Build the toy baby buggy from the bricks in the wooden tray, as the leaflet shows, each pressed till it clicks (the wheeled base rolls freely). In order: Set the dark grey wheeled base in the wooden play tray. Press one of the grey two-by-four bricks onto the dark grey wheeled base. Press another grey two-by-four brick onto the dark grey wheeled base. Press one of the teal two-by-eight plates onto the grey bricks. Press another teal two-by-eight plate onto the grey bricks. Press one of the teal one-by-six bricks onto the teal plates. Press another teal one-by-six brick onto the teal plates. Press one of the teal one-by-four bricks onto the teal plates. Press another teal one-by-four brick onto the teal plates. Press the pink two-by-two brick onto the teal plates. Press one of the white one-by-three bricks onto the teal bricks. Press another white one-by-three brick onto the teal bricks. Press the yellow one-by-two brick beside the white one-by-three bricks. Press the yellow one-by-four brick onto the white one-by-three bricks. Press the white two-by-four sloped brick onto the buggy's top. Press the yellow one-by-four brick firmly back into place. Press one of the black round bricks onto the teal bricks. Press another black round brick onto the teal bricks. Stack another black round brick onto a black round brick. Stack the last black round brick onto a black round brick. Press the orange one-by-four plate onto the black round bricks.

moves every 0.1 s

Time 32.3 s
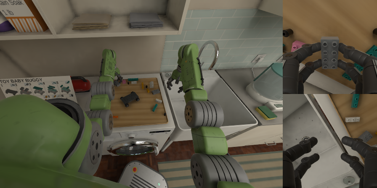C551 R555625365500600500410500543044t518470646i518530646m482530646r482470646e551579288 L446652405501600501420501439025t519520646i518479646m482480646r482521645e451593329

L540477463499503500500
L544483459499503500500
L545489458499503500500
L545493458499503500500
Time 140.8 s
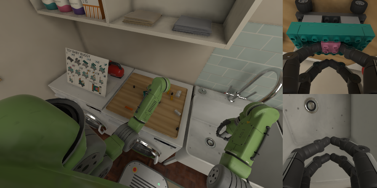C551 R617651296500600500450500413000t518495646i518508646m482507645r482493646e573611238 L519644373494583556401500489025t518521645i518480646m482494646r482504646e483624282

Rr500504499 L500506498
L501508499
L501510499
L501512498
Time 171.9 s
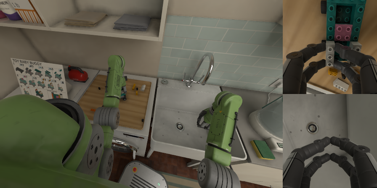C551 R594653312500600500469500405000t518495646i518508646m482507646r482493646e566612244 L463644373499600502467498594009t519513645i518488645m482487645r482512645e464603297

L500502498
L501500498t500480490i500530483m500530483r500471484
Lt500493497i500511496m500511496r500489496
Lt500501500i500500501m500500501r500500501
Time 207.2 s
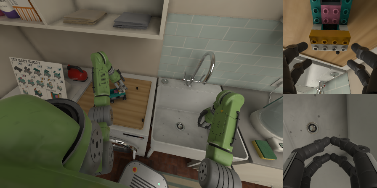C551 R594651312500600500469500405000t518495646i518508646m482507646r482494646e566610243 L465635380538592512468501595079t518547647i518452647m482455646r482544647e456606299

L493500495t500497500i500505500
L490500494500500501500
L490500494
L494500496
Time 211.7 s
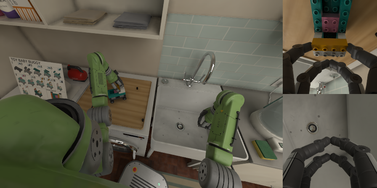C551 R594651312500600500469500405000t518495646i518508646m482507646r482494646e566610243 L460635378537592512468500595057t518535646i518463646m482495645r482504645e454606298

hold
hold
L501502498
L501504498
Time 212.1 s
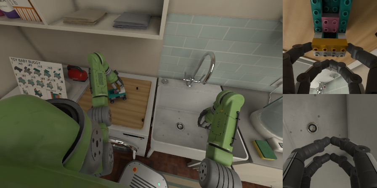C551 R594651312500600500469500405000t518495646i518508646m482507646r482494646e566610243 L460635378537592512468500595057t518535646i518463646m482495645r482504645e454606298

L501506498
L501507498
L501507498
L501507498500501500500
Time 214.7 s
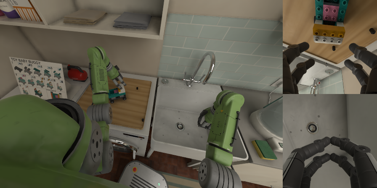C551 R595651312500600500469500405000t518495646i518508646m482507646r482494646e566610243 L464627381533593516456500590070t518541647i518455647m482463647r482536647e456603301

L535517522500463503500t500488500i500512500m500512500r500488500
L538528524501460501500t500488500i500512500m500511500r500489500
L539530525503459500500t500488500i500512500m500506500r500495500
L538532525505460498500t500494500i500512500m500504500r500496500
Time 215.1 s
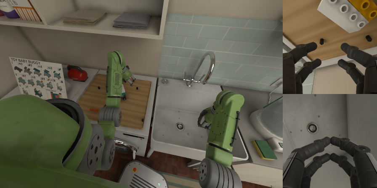C551 R594651312500600500469500405000t518495646i518508646m482507646r482494646e566610243 L478636392518593531416498554040t518526647i518470647m482476647r482524647e466615303

L535531523507462497500t500497499i500504499m500506499r500495499
L529527518507469496500t500491497i500512497m500515496r500485496
L521520512506478497500t500499500i500501500m500501500r500499500
L511511506504489498500i500501501m500496501r500504501
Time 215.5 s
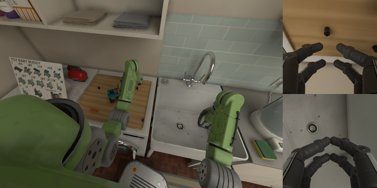C551 R594651312500600500469500405000t518495646i518508646m482507646r482494646e566610243 L490647400505590544401500512022t518518645i518480645m482485645r482515645e473621302

L504504501502496499500r500507502
hold
hold
Ri500496499 L500509499
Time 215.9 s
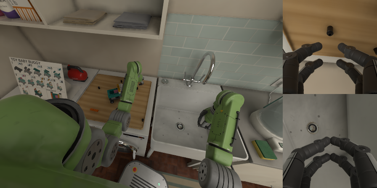C551 R594651312500600500469500405000t518495646i518508646m482507646r482494646e566610243 L491648401504589545400500508028t518522647i518478647m482478647r482522647e474622302

L501517499
L501522499500500501500
Ri500496498 L501521499
L501517498
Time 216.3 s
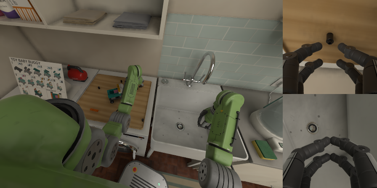C551 R594651312500600500469500405000t518495646i518508646m482507646r482494646e566610243 L491656401503589545400500508028t518522647i518478647m482478647r482522647e474624300

L500511498
hold
hold
hold
Lt500495500i500505500m500505500r500495500
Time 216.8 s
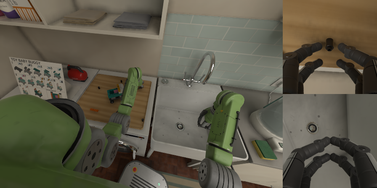C551 R594651312500600500469500405000t518495646i518508646m482507646r482494646e566610243 L491659401503589545400500508028t518522647i518478647m482478647r482522647e474625300

hold
Lt500495500i500505500m500505500r500495500
Lt500495500i500505500m500506500r500495500
Ri500497499 Lt500495500i500505500m500505500r500495500
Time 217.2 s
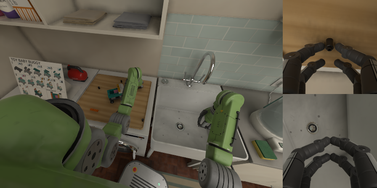C551 R594651312500600500469500405000t518495646i518508646m482507646r482494646e566610243 L490659401503589545400500508018t518517647i518483647m482483647r482517647e474625300

Lt500495500i500505500m500506500r500495500
Lt500499500i500501500m500506500r500494500
Lm500506500r500494500
Lt500501499m500506499r500494499
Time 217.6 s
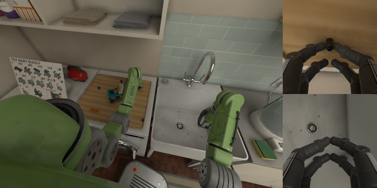C551 R594651312500600500469500405000t518495646i518508646m482507646r482494646e566610243 L490659401503589545400500508014t518514647i518484647m482491647r482510647e474625300

Lm500505499r500494499
Lt500487495i500518493m500515493r500485493
Lt500476489i500532483m500528482r500472482
Lt500470483i500541472m500538471r500463471
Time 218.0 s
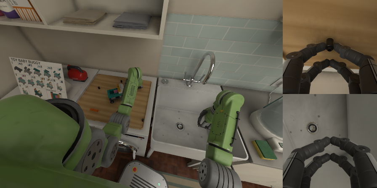C551 R594651312500600500469500405000t518495646i518508646m482507646r482494646e566610243 L490659401503589545400500508010t518512646i518486647m482495646r482505646e474625300

Li500541472r500464472
Lr500464473
Lm500536473
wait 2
L498488499
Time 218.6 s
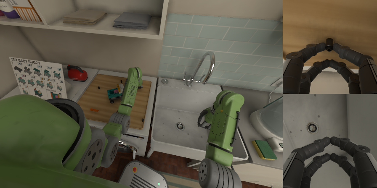C551 R594651312500600500469500405000t518495646i518508646m482507646r482494646e566610243 L490658401503589545400500508009t518511646i518486646m482495645r482505645e474625300

L492475499500498500500
L477465501499489499500
L462463503497479499500
L451465502497473499500
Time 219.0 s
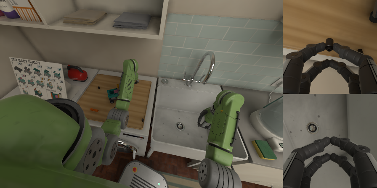C551 R594651312500600500469500405000t518495646i518508646m482507646r482494646e566610243 L479644403496590543401501488009t518511646i518486646m482495645r482505645e472621304

L445469497497471500500
L444472486499472500500
L445473476500473501500
L447475466501475501500
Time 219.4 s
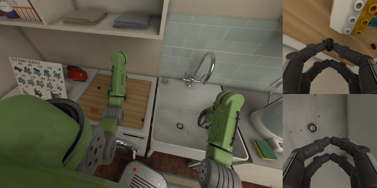C551 R594651312500600500469500405000t518495646i518508646m482507646r482494646e566610243 L455633396481590538413502451009t518511646i518486646m482495645r482505645e467616305

L451477461501477501500
L454480458502477502500
L458485460502478502500
L470502471501485502500e487504486
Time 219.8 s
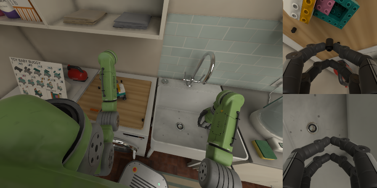C551 R594651312500600500469500405000t518495646i518508646m482507646r482494646e566611243 L436625381469589534431503427009t518511646i518486646m482495645r482505645e462616298

L482518483500493501500e490510489
L493522492e493511494
L499516496499499501500
L501507498
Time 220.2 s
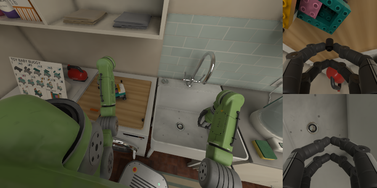C551 R594650312500600500469500405000t518495646i518508646m482507646r482494646e566610243 L433633378467589532434502425009t518511646i518486646m482495645r482505645e461620293

hold
hold
hold
L501505497
L502510497
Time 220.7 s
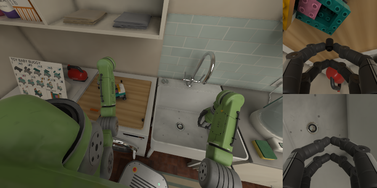C551 R594651312500600500469500405000t518495646i518508646m482507646r482494646e566610243 L433634378467589532434502425009t518511646i518486646m482495645r482505645e461620293

L502512497
L501510498
L501509498
L501507498
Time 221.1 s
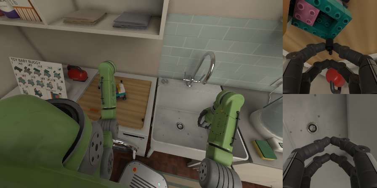C551 R594651312500600500469500405000t518495646i518508646m482507646r482494646e566610243 L433638378466589532434502425009t518511646i518486646m482495645r482505645e461623291

L501504498
hold
hold
hold
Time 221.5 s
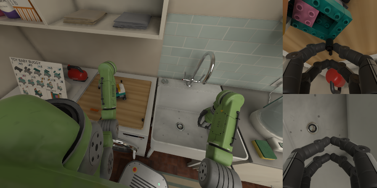C551 R594651312500600500469500405000t518495646i518508646m482507646r482494646e566610243 L433639378467589532434502425009t518511646i518486646m482495645r482505645e461623291

hold
hold
L501499498500500500500
L501497498
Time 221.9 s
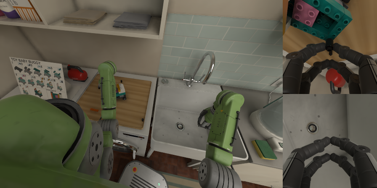C551 R594651312500600500469500405000t518495646i518508646m482507646r482494646e566610243 L433639378467589532434502425009t518511646i518486646m482495645r482505645e461623291

Ri500496498 L501497499
L502498499499500500500
L502501498
L501504498
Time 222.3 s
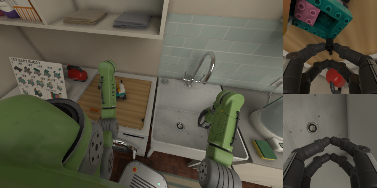C551 R594651312500600500469500405000t518495646i518508646m482507646r482494646e566610243 L433638378467589531434502425009t518511646i518486646m482495645r482505645e461623292

L501504498
hold
hold
hold
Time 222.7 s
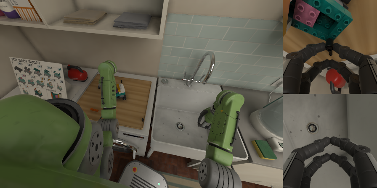C551 R594651312500600500469500405000t518495646i518508646m482507646r482494646e566610243 L433639378467589531434502425009t518511646i518486646m482495645r482505645e461623292

hold
hold
L500499498
L500497498
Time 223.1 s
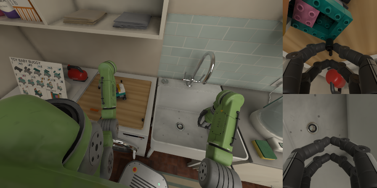C551 R594651312500600500469500405000t518495646i518508646m482507646r482494646e566610243 L433639378467589531434501425009t518511646i518486646m482495645r482505645e461623292

Ri500497499 L501496498499500500500
L501498498
L501501498
L501504498
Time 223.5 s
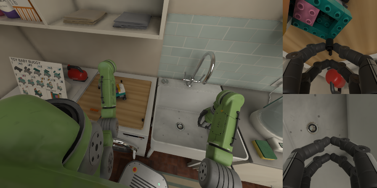C551 R594651312500600500469500405000t518495646i518508646m482507646r482494646e566610243 L433638378467590530434501425009t518511646i518486646m482495645r482505645e461622292

L501504498
hold
hold
L501503499
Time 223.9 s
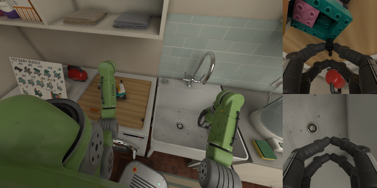C551 R594651312500600500469500405000t518495646i518508646m482507646r482494646e566610243 L433639378467589530434501425009t518511646i518486646m482495645r482505645e461623292

L501505499
L501505498
hold
hold
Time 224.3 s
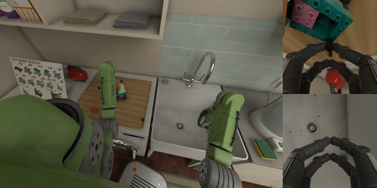C551 R594651312500600500469500405000t518495646i518508646m482507646r482494646e566610243 L433640378467589530434501425009t518511646i518486646m482495645r482505645e460623292

hold
L501501498
L501500498t500479489i500532482m500529481r500472482
Lt500492497i500512496m500511495r500490495
L501500498t500501500i500500501m500499500r500501500
Lt500501500i500499500
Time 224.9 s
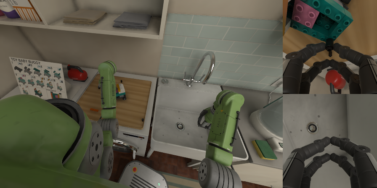C551 R594651312500600500469500405000t518495646i518508646m482507646r482494646e566610243 L433640378467590530434501425011t518512646i518485647m482494646r482506646e460623292

Lt500501500i500499500m500498500r500501500
Lt500502499i500498499m500498499r500501499
Lt500506500i500495499m500493500r500507500
Lt500509500i500493499m500488500r500511500
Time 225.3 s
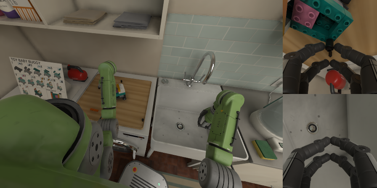C551 R594651312500600500469500405000t518495646i518508646m482507646r482494646e566610243 L433640378467590530434501425017t518516646i518483646m482491645r482509645e461623291

Lt500506501i500495500m500489501r500511501
Lt500501500i500499500
L501497498t500500501i500500501m500495501r500506501
L501488499t500501500
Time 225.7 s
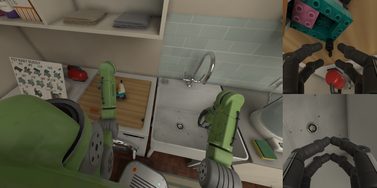C551 R594651312500600500469500405000t518495646i518508646m482507646r482494646e566610243 L433639378467590530434501425027t518521646i518478646m482480646r482519646e461623292

L502478501500501500500t500501500
L508475513500504499500
Ri500496499 L514481527500508500500
L519497541500511500500
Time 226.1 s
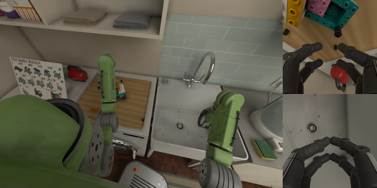C551 R594650312500600500469500405000t518495646i518508646m482507646r482494646e566610243 L436631384469590532430501429028t518522646i518478647m482478647r482522647e461617299

L523512548500513500500
Ri500496498 L524521551500514500500
L523524550501514501500
L523526547502514501500
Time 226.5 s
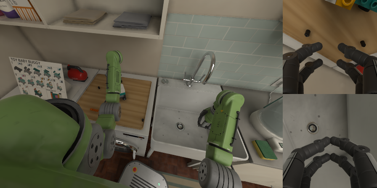C551 R594651312500600500469500405000t518495646i518508646m482507646r482494646e566610243 L445638405475590535418499443028t518522646i518478647m482478647r482522647e463614311

L522526543502513500500
L518522534502511500500
L513516524502508500500
L508509512502505500500
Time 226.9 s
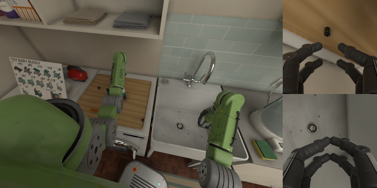C551 R594651312500600500469500405000t518495646i518508646m482507646r482494646e566610243 L452646420479590539411499455028t518522646i518478647m482478647r482522647e465610319

hold
hold
hold
L499508498
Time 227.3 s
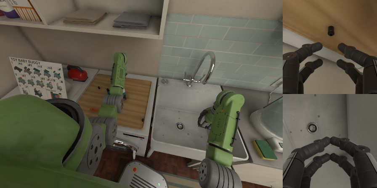C551 R594650312500600500469500405000t518495646i518508646m482507646r482494646e566610243 L453648422481589541409500458028t518522646i518478647m482478647r482522647e465610320

L498517499
Ri500497499 L499523498
L500521498
L501516497
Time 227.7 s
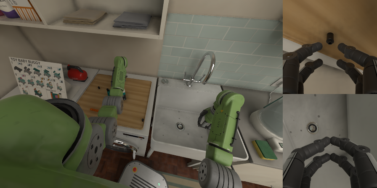C551 R594651312500600500469500405000t518495646i518508646m482507646r482494646e566610243 L452656423481589541409500458028t518522646i518478647m482478647r482522647e465612319

L501510497
L501505497
hold
hold
Lt500498500i500504500m500503500r500497500
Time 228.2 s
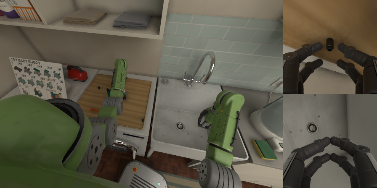C551 R594651312500600500469500405000t518495646i518508646m482507646r482494646e566610243 L452659423481589541409500458028t518522646i518478647m482478647r482522647e465613318

Lt500495500i500506500m500505500r500495500
Li500506499m500505500
Lt500495500i500506499m500506500r500495500
Lt500495500i500506500m500506500r500495500
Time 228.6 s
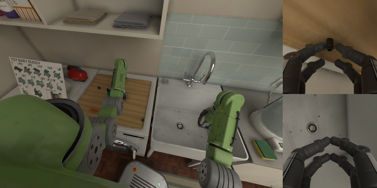C551 R594651312500600500469500405000t518495646i518508646m482507646r482494646e566610243 L452659423481589541409500458017t518517646i518484647m482483647r482517647e465613318

Lt500495500i500505500m500506500r500495500
Lt500501500i500499500m500506500r500495500
Lt500501500i500500499m500506500r500495500
Lm500506500r500495500
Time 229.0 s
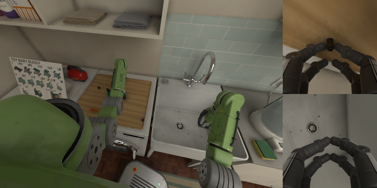C551 R594651312500600500469500405000t518495646i518508646m482507646r482494646e566610243 L452659423481589541409500458015t518516647i518485647m482490647r482511647e465613318

Lm500506500r500495500
Lr500495500
Lt500493498i500508497m500508496r500492497
Lt500482492i500525488m500524485r500477486
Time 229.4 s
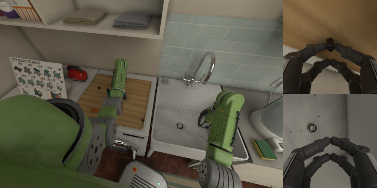C551 R594651312500600500469500405000t518495646i518508646m482507646r482494646e566610243 L452659423481589541409500458013t518515647i518486646m482495647r482507647e465613318

Lt500472485i500537477m500536473r500464474
Lt500471483i500540474m500538470r500462471
Lr500463472
hold
